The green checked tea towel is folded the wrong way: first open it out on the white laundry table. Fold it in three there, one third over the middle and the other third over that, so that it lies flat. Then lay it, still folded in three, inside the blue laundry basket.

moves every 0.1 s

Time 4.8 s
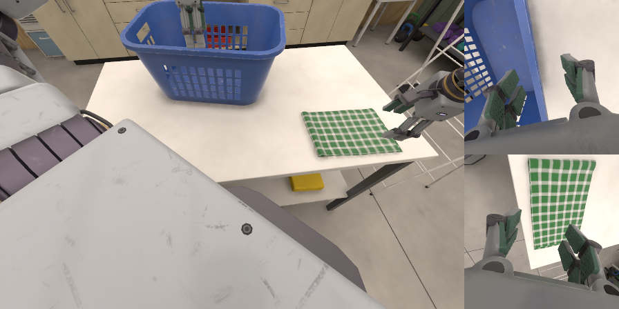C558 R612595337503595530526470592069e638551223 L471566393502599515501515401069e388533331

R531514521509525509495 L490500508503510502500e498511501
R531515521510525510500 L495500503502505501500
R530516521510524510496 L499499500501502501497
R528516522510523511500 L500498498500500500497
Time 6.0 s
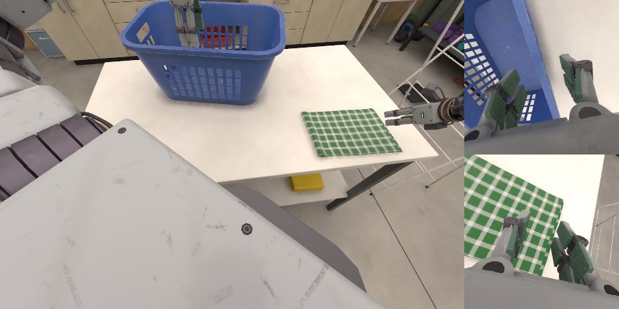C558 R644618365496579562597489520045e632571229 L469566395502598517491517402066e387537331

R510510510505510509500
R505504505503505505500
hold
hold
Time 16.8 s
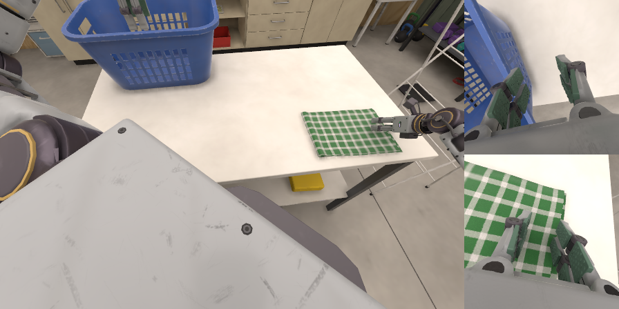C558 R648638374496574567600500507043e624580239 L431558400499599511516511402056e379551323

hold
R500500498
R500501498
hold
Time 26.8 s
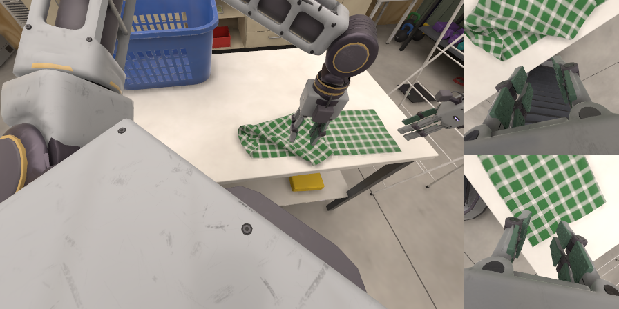C558 R651621354472593524565500576043e621563250 L548600329499600500599501485044e455510351

L499499501
L498499501
hold
hold
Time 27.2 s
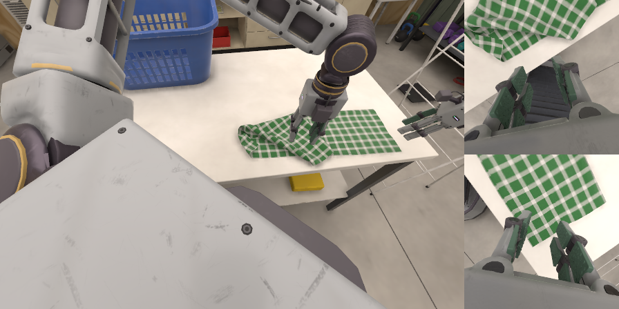C558 R651621354472593524565500576043e621563250 L548600330499600500599501485044e455511351

hold
hold
hold
hold
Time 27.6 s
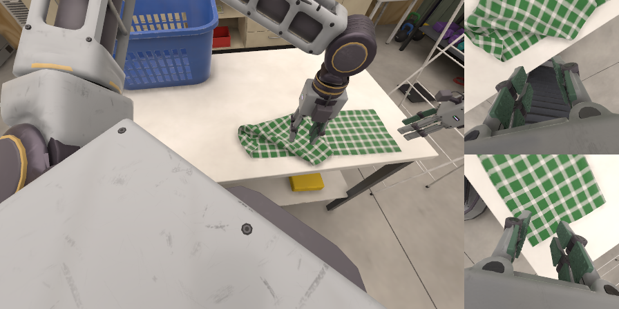C558 R651621354472593524565500576043e621563250 L548600330499600500599501485044e455510351

hold
hold
hold
hold
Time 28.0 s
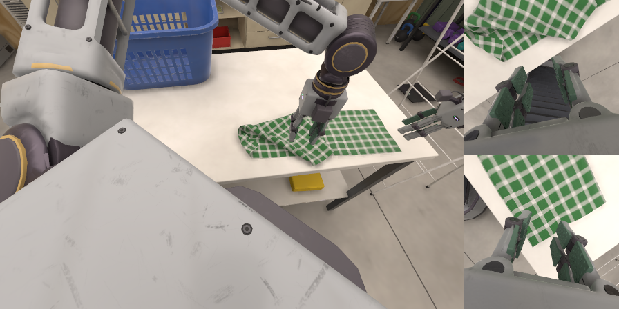C558 R651621354472593524565500576043e621563250 L548600330499600500599501485044e455510351

hold
hold
hold
hold
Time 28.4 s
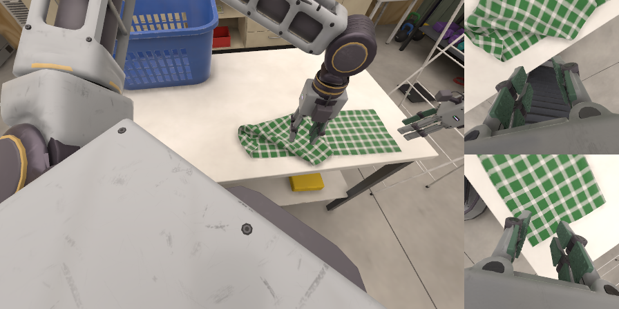C558 R651621354472593524565500576043e621563250 L548600330499600500599501485044e455510351

hold
hold
hold
hold
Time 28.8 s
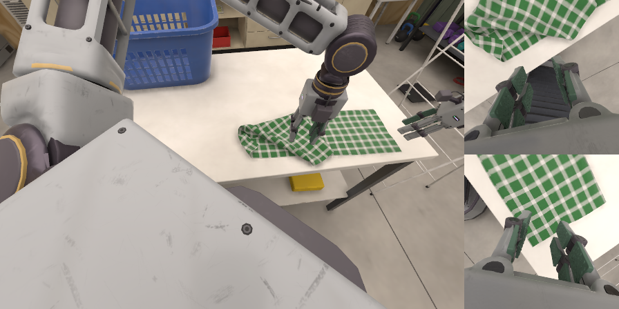C558 R651621354472593524565500576043e621563250 L548600330499600500599501484044e455510351

hold
hold
hold
hold
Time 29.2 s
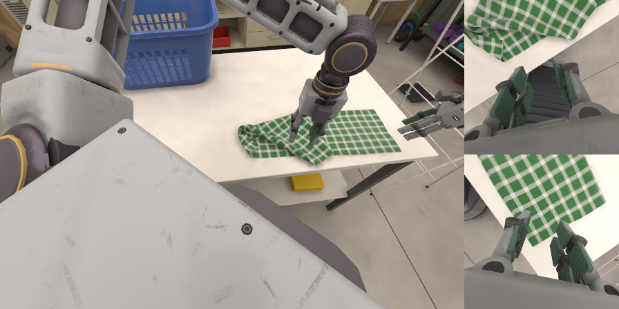C558 R651621354472593524565500576043e621563250 L548600330499600500599501484044e455510351

hold
hold
hold
hold
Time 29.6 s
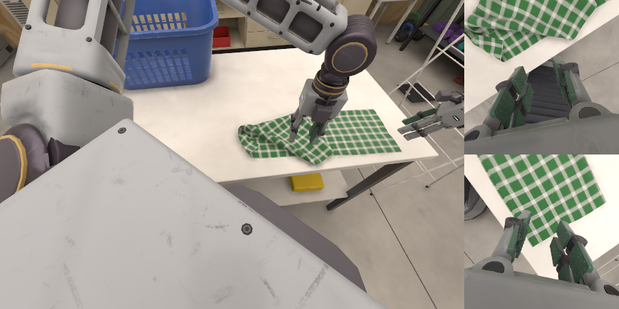C558 R651621354472593524565500576043e621563250 L548600330499600500599501485044e455510351

hold
hold
hold
hold
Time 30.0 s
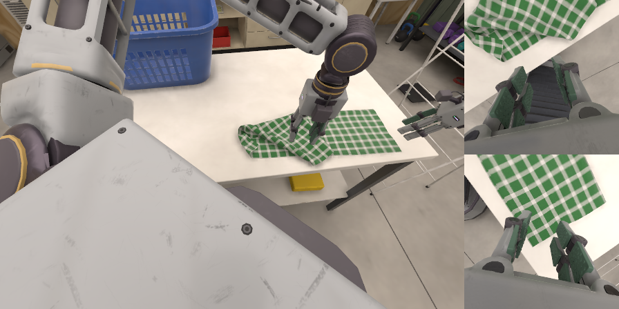C558 R651621354472593524565500576043e621563250 L548600330499600500599501485044e455510351

hold
hold
hold
hold
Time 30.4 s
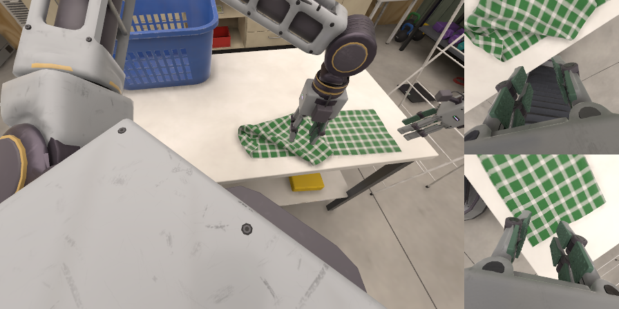C558 R651621354472593524565500576043e621563250 L548600330499600500599501485044e455510351

hold
hold
hold
hold
